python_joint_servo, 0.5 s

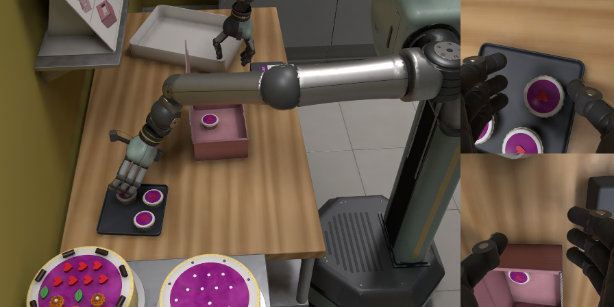R joints 114 49 -120 117 -69 -1 -24, 513 -257 951, 18 0 -98, -98 0 -18, 59, tips 0 -39 145, 23 37 146, 0 37 147, -23 38 146. L joints 91 7 -123 46 -50 -13 -135, 832 198 897, 58 24 -78, 9 -97 -24, 59, tips 0 39 145, 23 -37 147, 0 -37 146, -23 -38 147. Torso joints 735. Base. Camera 569 1154 1992, -2 -69 -73, -100 5 -2
right.servo_j([1.995, 0.859, -2.100, 2.051, -1.196, -0.021, -0.426])
right.gripper.move(0.059)
right.move_thumb(0.000, -0.039, 0.145)
right.move_index(0.023, 0.037, 0.146)
right.move_middle(0.000, 0.037, 0.147)
right.move_ring(-0.023, 0.038, 0.146)
left.servo_j([1.594, 0.131, -2.146, 0.797, -0.880, -0.224, -2.360])
left.gripper.move(0.059)
left.move_thumb(0.000, 0.039, 0.145)
left.move_index(0.023, -0.037, 0.147)
left.move_middle(0.000, -0.037, 0.146)
left.move_ring(-0.023, -0.038, 0.147)
torso.move(0.735)
base.move(0.000, 0.000, 0.000)

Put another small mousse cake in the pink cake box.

right.gripper.move(0.060)
right.move_index(0.023, 0.038, 0.146)
right.move_middle(0.000, 0.038, 0.147)
left.servo_j([1.502, 0.073, -2.167, 0.674, -0.838, -0.221, -2.360])
left.move_index(0.023, -0.038, 0.147)
left.move_middle(0.000, -0.038, 0.146)
